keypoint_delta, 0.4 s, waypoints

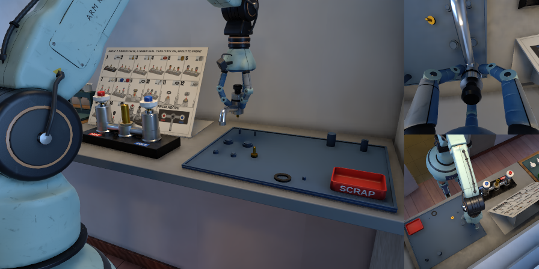R 97 189 831, -1 100 0, -43 -1 90, 30, tips 0 -23 146, 20 11 146, -20 12 145. Base. Camera 308, -1 32 95, 100 2 0

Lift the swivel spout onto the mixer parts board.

R580540502494499514508499488t500526486i468482478m529482481 B500500500
